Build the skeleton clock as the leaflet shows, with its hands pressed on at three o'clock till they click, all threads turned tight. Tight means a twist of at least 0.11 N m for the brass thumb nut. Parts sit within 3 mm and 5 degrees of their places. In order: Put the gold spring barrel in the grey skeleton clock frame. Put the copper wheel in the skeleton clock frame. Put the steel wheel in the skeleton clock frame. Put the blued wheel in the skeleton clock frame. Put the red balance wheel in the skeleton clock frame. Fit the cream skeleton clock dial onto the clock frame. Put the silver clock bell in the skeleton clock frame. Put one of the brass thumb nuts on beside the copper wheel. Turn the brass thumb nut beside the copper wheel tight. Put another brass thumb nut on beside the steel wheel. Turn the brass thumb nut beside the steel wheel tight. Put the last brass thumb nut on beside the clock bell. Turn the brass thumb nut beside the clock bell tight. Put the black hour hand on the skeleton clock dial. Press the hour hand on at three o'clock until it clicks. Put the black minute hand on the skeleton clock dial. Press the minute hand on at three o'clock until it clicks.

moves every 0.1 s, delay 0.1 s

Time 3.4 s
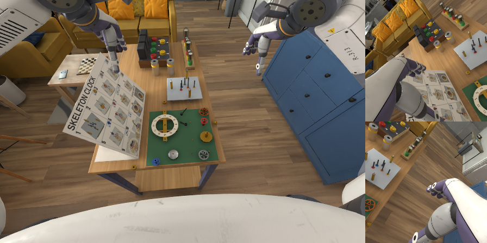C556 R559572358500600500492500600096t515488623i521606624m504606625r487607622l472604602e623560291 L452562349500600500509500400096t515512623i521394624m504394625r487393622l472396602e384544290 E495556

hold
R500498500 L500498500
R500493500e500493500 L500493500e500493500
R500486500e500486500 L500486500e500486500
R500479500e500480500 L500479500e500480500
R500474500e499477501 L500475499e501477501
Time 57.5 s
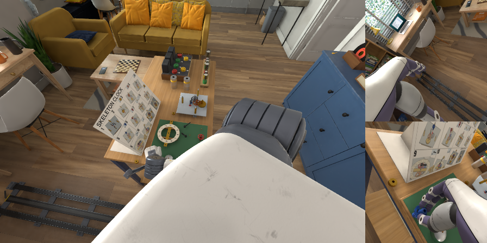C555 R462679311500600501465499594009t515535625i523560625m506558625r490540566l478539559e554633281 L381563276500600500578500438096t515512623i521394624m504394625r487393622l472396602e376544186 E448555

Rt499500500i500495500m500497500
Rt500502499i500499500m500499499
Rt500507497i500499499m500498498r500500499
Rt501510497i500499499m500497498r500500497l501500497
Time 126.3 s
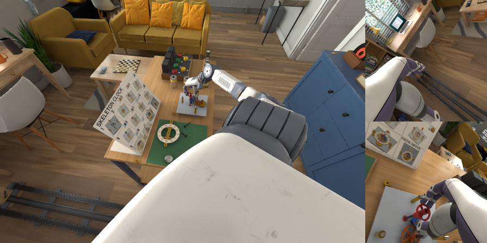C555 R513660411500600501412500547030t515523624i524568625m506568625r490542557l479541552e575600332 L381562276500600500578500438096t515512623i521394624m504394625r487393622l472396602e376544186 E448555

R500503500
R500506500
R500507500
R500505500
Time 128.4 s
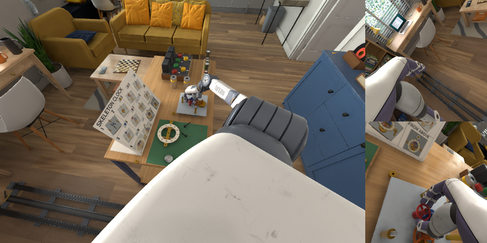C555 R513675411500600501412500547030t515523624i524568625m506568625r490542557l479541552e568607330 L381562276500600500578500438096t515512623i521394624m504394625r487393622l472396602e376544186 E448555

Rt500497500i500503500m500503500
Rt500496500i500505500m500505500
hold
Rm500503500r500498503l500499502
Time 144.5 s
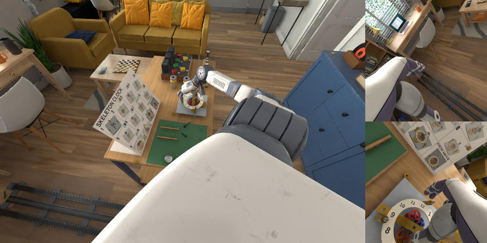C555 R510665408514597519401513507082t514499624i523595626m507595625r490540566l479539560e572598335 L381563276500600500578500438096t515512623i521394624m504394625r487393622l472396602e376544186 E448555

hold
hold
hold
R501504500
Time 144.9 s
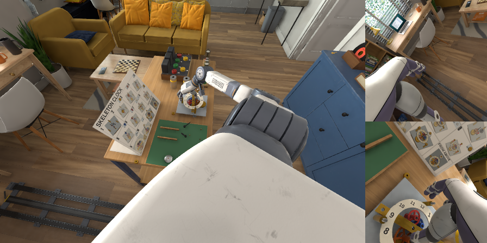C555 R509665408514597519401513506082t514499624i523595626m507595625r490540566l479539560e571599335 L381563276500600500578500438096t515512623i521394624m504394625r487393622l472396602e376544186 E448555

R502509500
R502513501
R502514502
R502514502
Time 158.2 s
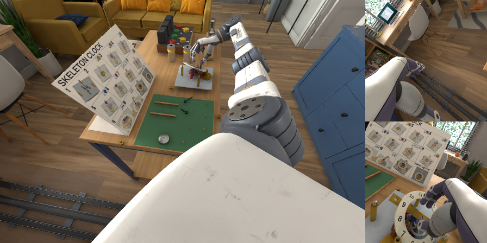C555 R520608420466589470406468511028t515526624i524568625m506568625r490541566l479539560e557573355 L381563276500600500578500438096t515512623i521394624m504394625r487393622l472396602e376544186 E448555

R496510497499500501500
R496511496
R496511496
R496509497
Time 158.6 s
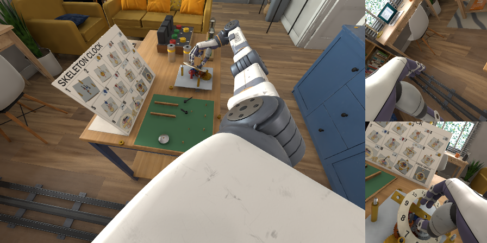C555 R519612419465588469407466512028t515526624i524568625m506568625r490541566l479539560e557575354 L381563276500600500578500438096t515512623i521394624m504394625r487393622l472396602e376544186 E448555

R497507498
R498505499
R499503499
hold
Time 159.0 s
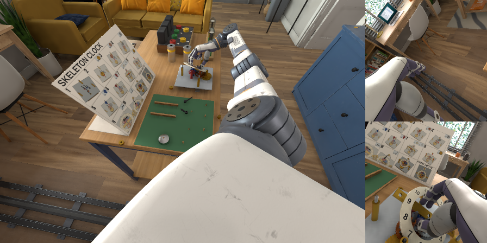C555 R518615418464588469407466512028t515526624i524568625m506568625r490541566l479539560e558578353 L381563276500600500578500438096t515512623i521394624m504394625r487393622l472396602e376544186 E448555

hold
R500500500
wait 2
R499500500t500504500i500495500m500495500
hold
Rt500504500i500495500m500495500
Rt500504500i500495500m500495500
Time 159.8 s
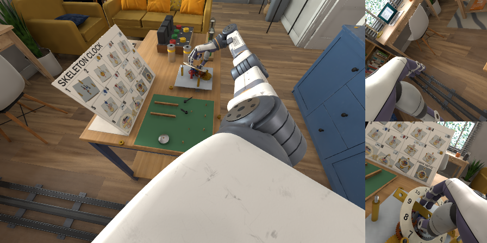C555 R517615418464588469407466512021t515528624i524564626m506565625r490541566l479539560e558578353 L381563276500600500578500438096t515512623i521394624m504394625r487393622l472396602e376544186 E448555

Ri500495500m500495500
Rt500499500i500494500m500495500
Rt500504499i500498499m500499499
Rt501512497i499496498m500497498r500500498l500500498
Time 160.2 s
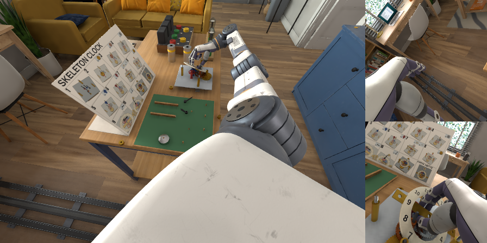C555 R517615418464588469407466512016t515529625i524560626m506560626r490541566l479539560e558578353 L381563276500600500578500438096t515512623i521394624m504394625r487393622l472396602e376544186 E448555

Rt502518494i498494497m499494496r500500497
Rt502517494i498493497l500500497
Rt502516495i499491497m500492497r500500497
Rt501515495r500500497l501500498
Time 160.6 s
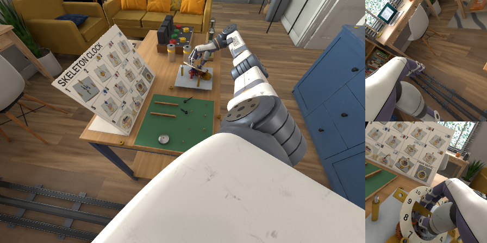C555 R517615418465588469407466512013t515532624i523560625m506561625r490541564l479539557e558578353 L381563276500600500578500438096t515512623i521394624m504394625r487393622l472396602e376544186 E448555

R500500500r500500497l501501498
Rt501516495m499492497r500500497l501501498
Rl500500498
R500499499r500501497l500500498
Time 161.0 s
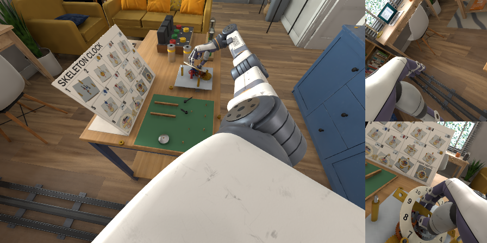C555 R517615418464588469407466512013t515532624i524559625m507560625r490540560l479540555e558578353 L381563276500600500578500438096t515512623i521394624m504394625r487393622l472396602e376544186 E448555

R500497499
R500496500
R501495500r499501498l500501499
R500493499
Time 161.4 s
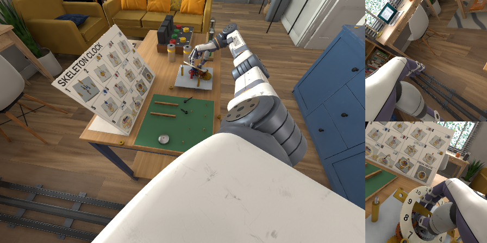C555 R517614418465588469407466512013t515532624i524559625m506560625r491541558l479540553e558578353 L381563276500600500578500438096t515512623i521394624m504394625r487393622l472396602e376544186 E448555

R500493499
Rr500501499l500501499
hold
hold
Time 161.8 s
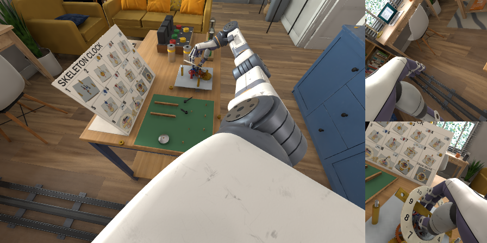C555 R517612418465588469406467512012t515532624i524558625m506560625r490542556l478541551e559578353 L381563276500600500578500438096t515512623i521394624m504394625r487393622l472396602e376544186 E448555

R500499500502498498500
R499498500504497496500
R499497499505497495500
R499498499505497494500
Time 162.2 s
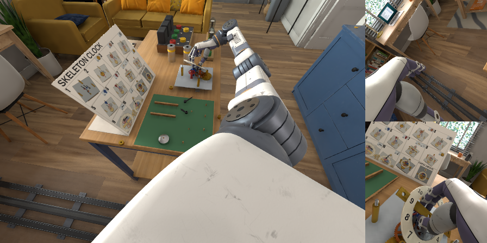C555 R517612418468590471405469508012t515532624i524558625m506560625r490543556l478542551e559577353 L381563276500600500578500438096t515512623i521394624m504394625r487393622l472396602e376544186 E448555

R499497499505496495500
R499497499505496495500
R499497499505496495500
R499498499505497495500
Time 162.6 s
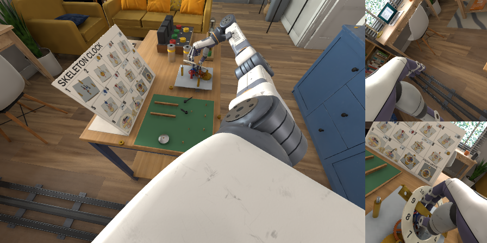C555 R517611417477594477403476501012t515532624i524557625m506560625r490543556l478542551e561577352 L381563276500600500578500438096t515512623i521394624m504394625r487393622l472396602e376544186 E448555

R499499500503498497500
R500499500
hold
hold
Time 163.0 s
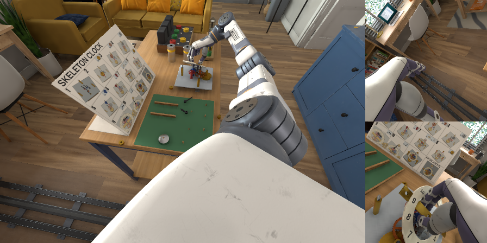C555 R517611417481596479402480498012t515532624i524557625m506560625r490543556l478542551e562576352 L381563276500600500578500438096t515512623i521394624m504394625r487393622l472396602e376544186 E448555

R500499500499499498500
R500498500498497496500
R500497501497496494500
R500496501497495494500
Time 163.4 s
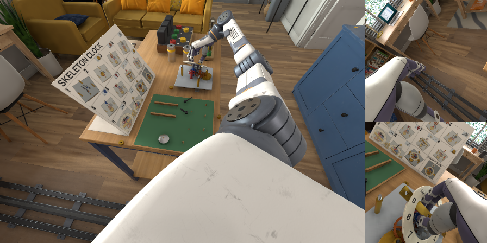C555 R517610417485596477401483496012t515532624i524557625m506560625r490543556l478542551e560575353 L381563276500600500578500438096t515512623i521394624m504394625r487393622l472396602e376544186 E448555

R501496500495495494500
R503495499494495495500
R504496499495495495500
R506496499498495496500
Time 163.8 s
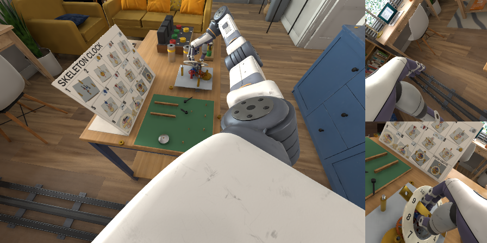C555 R518609417494595470401490490012t515532624i524557625m506560625r490543556l478542551e551570357 L381563276500600500578500438096t515512623i521394624m504394625r487393622l472396602e376544186 E448555

R506498498499496497500
R507499498
R507500499i498494498m500491496
R507499499
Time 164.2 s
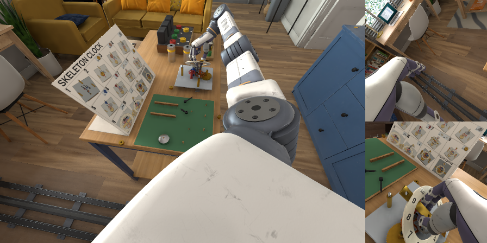C555 R521608416499595468401494486012t515532624i524557625m506560625r490543556l478542551e547567359 L381563276500600500578500438096t515512623i521394624m504394625r487393622l472396602e376544186 E448555

R504499499
hold
R500500500
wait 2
R500499499501499500500
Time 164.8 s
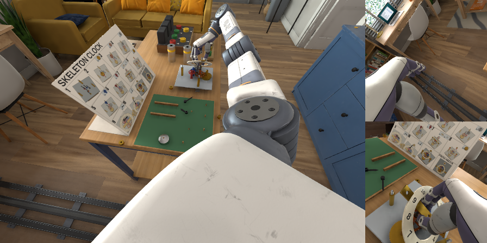C555 R523608416498595468401494486012t515532624i523558625m506560625r490543556l478542551e548567359 L381563276500600500578500438096t515512623i521394624m504394625r487393622l472396602e376544186 E448555

R501497497
R501496495501498500500
R501495494502497499500
R501495493503497499500
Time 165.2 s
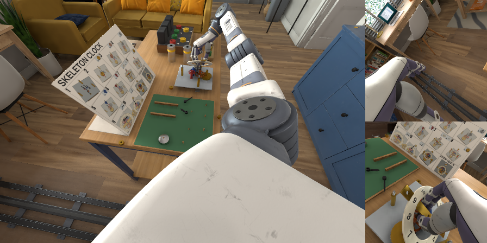C555 R523607415499595469402494483012t515532624i523558625m506560625r490543556l478542551e551568358 L381563276500600500578500438096t515512623i521394624m504394625r487393622l472396602e376544186 E448555

R501495492504498499500
R502496491504499499500
R502496491504499499500
R502496492504499499500e523496492
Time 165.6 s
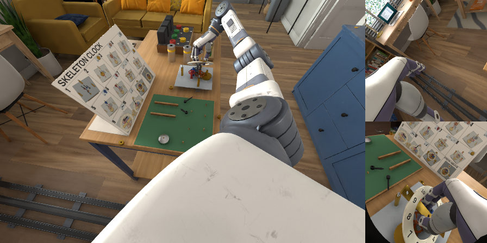C555 R524606412502597475402497480012t515532624i523558625m506560625r490543556l478542551e559571355 L381563276500600500578500438096t515512623i521394624m504394625r487393622l472396602e376544186 E448555

R501497493504499499500e520495493
R501499494504498499500
R500499496503498499500
hold
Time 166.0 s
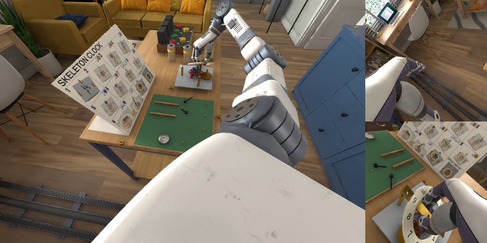C555 R524605410504598480402500478012t515532624i523558625m506560625r490543556l478542551e567570352 L381563276500600500578500438096t515512623i521394624m504394625r487393622l472396602e376544186 E448555

hold
R500500500
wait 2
R501500499504500500500
R501501498508499500500
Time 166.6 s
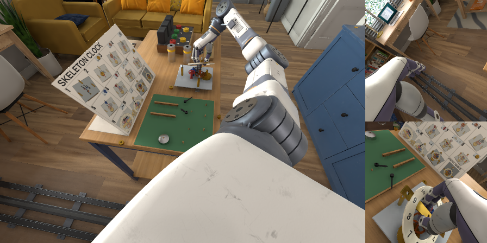C555 R524605409505598481403500478012t515532624i523558625m506560625r490543556l478542551e567569352 L381563276500600500578500438096t515512623i521394624m504394625r487393622l472396602e376544186 E448555

R502500497509499500500
R501500497508499501500i500495498e522481490
R501501497508500501500e521480491
R498501497508500500500
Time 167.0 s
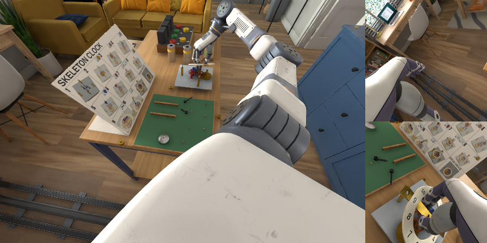C555 R525605409505600492403503477012t515533624i523558625m506560625r490543556l478542551e575565348 L381562276500600500578500438096t515512623i521394624m504394625r487393622l472396602e376544186 E448555

R498502496509500500500
R499502497510500501500e512519487
R501503497511501501500
R501502497514502501500
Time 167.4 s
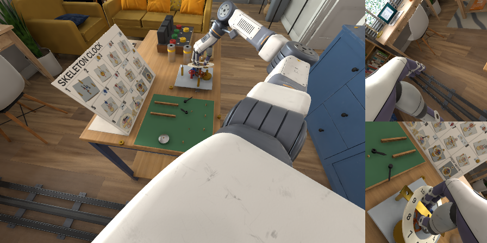C555 R524606408504600504403505477011t515533624i524557625m507560625r490543556l478542551e582565344 L381563276500600500578500438096t515512623i521394624m504394625r487393622l472396602e376544186 E448555

R500503496515504500500
R500503496516505500500
R499503496515505499500
R498503497514506499500
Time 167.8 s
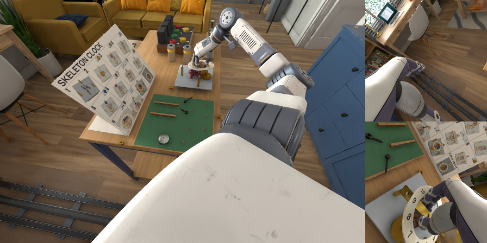C555 R524607407505597524402509483011t515533624i524557625m507560625r490543556l478542551e585578337 L381563276500600500578500438096t515512623i521394624m504394625r487393622l472396602e376544186 E448555

R498503498512506499500
R498503498510505499500m499490495
R499502498508503500500
hold
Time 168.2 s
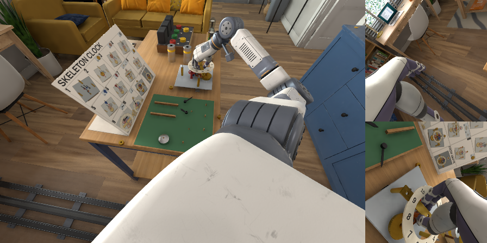C555 R524608407509591540401513493011t516533624i524557625m506560625r490543556l478542551e587586330 L381563276500600500578500438096t515512623i521394624m504394625r487393622l472396602e376544186 E448555

Re502499498
hold
hold
R499499500498503500500
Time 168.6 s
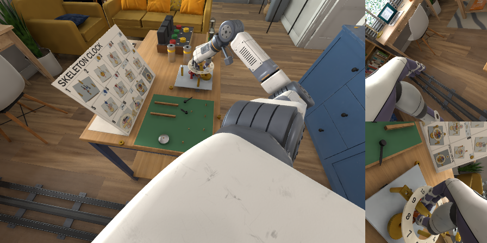C555 R524609407509590544401512494011t516532624i524557625m506560625r490543556l478542551e588587329 L381563276500600500578500438096t515512623i521394624m504394625r487393622l472396602e376544186 E448555

R498499500497506499500
R497499501497508499500
R497499502498509499500
R497498502498510500500
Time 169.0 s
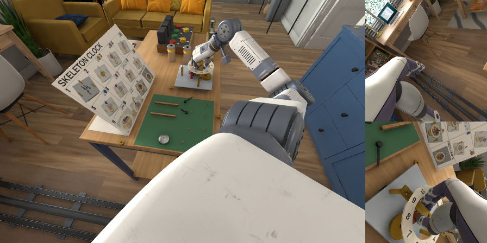C555 R523609407512591540401513501011t516532624i524557625m506560625r490543556l478542551e588586330 L381563276500600500578500438096t515512623i521394624m504394625r487393622l472396602e376544186 E448555

R498499503499509500500
R499499503499506500500
R500499503500504500500
R500499503
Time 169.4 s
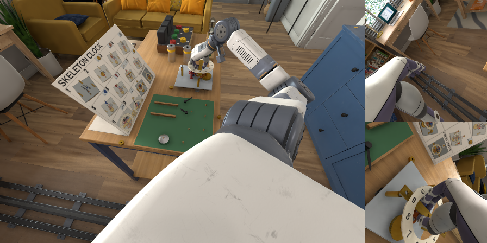C555 R522609408517592536402514512011t516532624i524557625m506560625r490543556l478542551e588584331 L381563276500600500578500438096t515512623i521394624m504394625r487393622l472396602e376544186 E448555

R500500502t499516495i499496499
R500500502
hold
hold
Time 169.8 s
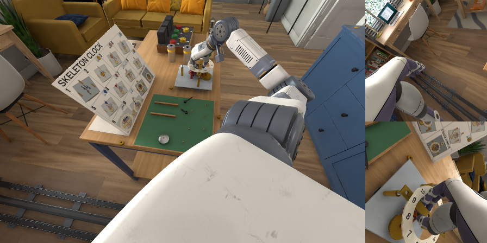C555 R523609409518592536402514514011t515533624i524558625m506560625r490543556l478542551e587584332 L381563276500600500578500438096t515512623i521394624m504394625r487393622l472396602e376544186 E448555

hold
R501500499
R501501499500500501500
hold
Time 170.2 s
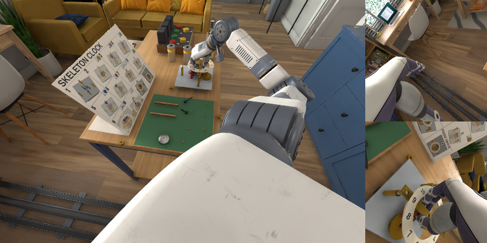C555 R523609409518592536402513514011t515533624i524558625m506560625r490543556l478542551e587584332 L381563276500600500578500438096t515512623i521394624m504394625r487393622l472396602e376544186 E448555

R500501500
R500502500
hold
R500501500
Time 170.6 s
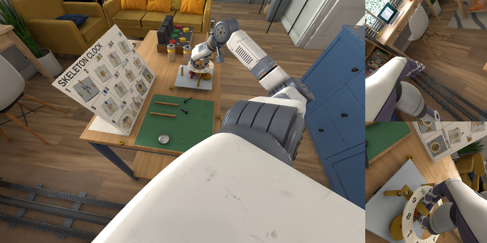C555 R523610409517592536402513514011t515533624i524558625m506560625r490543556l478542551e587585331 L381563276500600500578500438096t515512623i521394624m504394625r487393622l472396602e376544186 E448555

hold
R500500500
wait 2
R500501500501499500500
hold
R500502499
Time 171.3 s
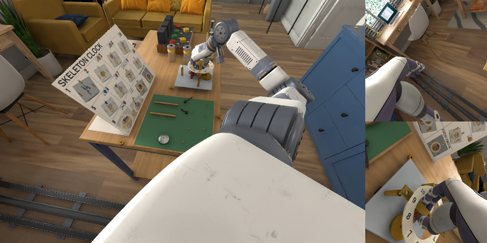C555 R523610409517592536402513513011t515533624i524558625m506560625r490543556l478542551e587585331 L381563276500600500578500438096t515512623i521394624m504394625r487393622l472396602e376544186 E448555

R500503499
R500504500
R500503500
hold
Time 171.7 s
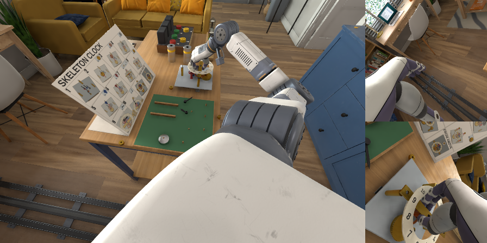C555 R523611409517591537402513513011t515533624i524558625m506560625r490543556l478542551e587586331 L381563276500600500578500438096t515512623i521394624m504394625r487393622l472396602e376544186 E448555

hold
hold
R500502500
R500504500
R500505500
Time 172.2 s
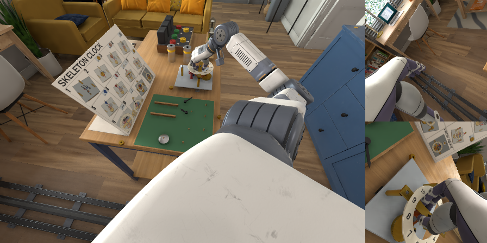C555 R523612409517591537402513513011t515533624i524558625m506560625r490543556l478542551e588586330 L381563276500600500578500438096t515512623i521394624m504394625r487393622l472396602e376544186 E448555

R500504500
R500503500
R500502500
R500501500
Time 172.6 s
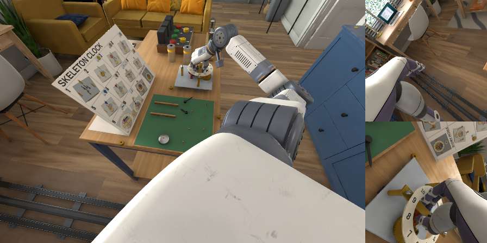C555 R523614409517591537402513513011t515533624i524558625m506560625r490543556l478542551e587587330 L381563276500600500578500438096t515512623i521394624m504394625r487393622l472396602e376544186 E448555

R500501500
hold
hold
Rt500508498i500498499m500495498
Rt501500500i500501500m500499500
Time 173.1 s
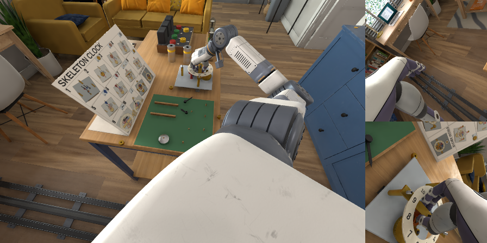C555 R523614409517591537402513513011t515533624i524558625m506560625r490543556l478542551e587587330 L381563276500600500578500438096t515512623i521394624m504394625r487393622l472396602e376544186 E448555

Rt500498500i500502500m500502500
R500500500t500496500i500504500m500504500
hold
Rt500499500i500503500
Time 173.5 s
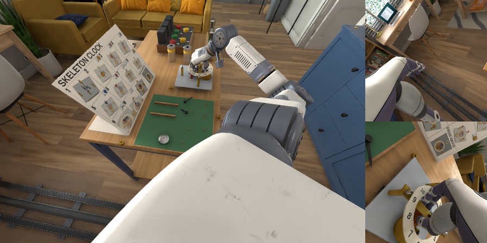C555 R523614409517591537402513513018t515529624i524560625m506564625r490543556l478542551e587587330 L381563276500600500578500438096t515512623i521394624m504394625r487393622l472396602e376544186 E448555

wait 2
Ri500502501
R500499500
hold
R500499500
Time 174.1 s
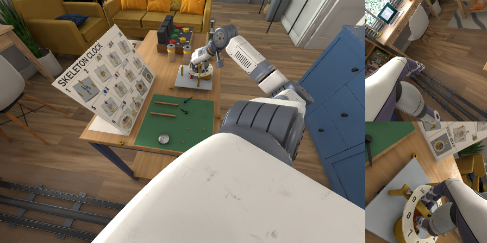C555 R523614409517591537402512513020t515529624i523563626m506565625r490543556l478542551e587587330 L381563276500600500578500438096t515512623i521394624m504394625r487393622l472396602e376544186 E448555

R500498500
R500496500
R499492500i500502500r500499502l500499501
R500489500t500499500r500498503
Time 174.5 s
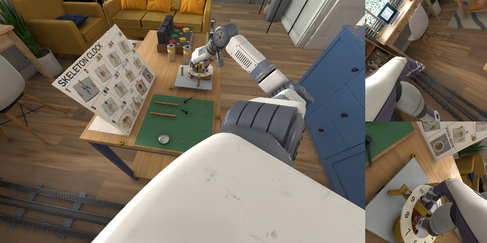C555 R523613409517591537402513513020t515529624i523564626m506565625r490543556l478542551e587586330 L381563276500600500578500438096t515512623i521394624m504394625r487393622l472396602e376544186 E448555

R500485500l500500502
R500483500r500498503l500499503
R500482500m500501500r500500505
R500484500r500500505l501497504
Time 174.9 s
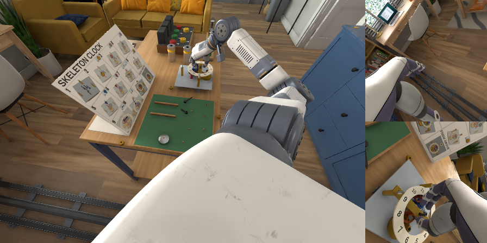C555 R523607409517591537402512513022t515528624i523565626m506565625r490540560l478541554e587585332 L381563276500600500578500438096t515512623i521394624m504394625r487393622l472396602e376544186 E448555

R500489500i500501500r500500504l501498503
Rl501499503
R500499500r500500502
hold
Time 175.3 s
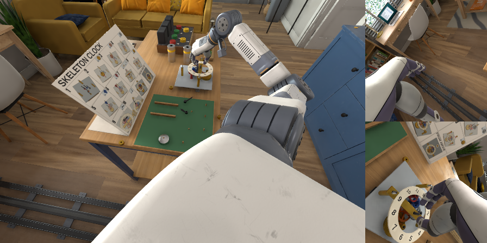C555 R523603409517591537402512513023t515528624i523566626m506566625r490540565l479538558e587583333 L381563276500600500578500438096t515512623i521394624m504394625r487393622l472396602e376544186 E448555

Rl500500501
hold
Rl500501501 L500499500
Re502494500 L500497500
L500494500
Re501493499 L500492500e500492500
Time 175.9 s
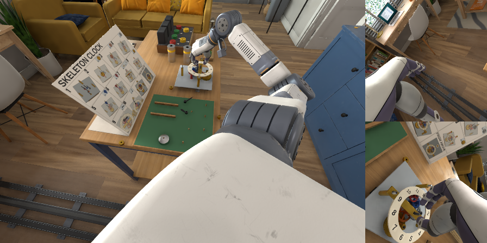C555 R523604409517591537402513513023t515528624i523566626m506566625r490540566l479539559e587583333 L381562276500600500578500438096t515512623i521394624m504394625r487393622l472396602e376545186 E448555

R500501500e500493498 L500490500e500490500
Re500491497 L500488500e500487500
Re500491496 L500487500e500486500
Re500490496 L500485500e500484500
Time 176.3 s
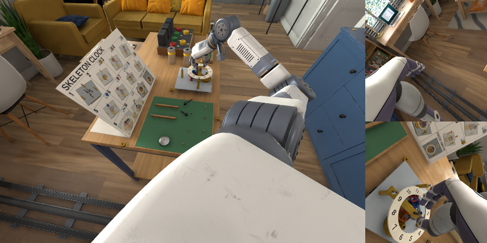C555 R523608409517591537402513513023t515528624i523566626m506566625r490540566l479539559e588584332 L381562276500600500578500438096t515512623i521394624m504394625r487393622l472396602e376545186 E448555

Re500488496 L500482500e500482500
Re500487496 L500481500e500481500
Re500486496 L500479500e500479500
Re500486496 L500479500e500479500
